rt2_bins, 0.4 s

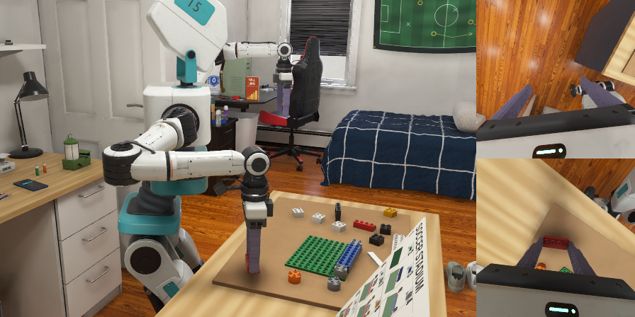R 231 -509 54, 0 0 -100, 4 100 0, 62. L 478 401 267, 0 0 -100, 0 -100 0, 128. Base. Camera 87 -1510 610, 10 96 -28, 99 -10 1

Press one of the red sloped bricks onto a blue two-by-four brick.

0 166 137 135 128 128 217 151 128 128 128 128 128 128 0 128 128 128
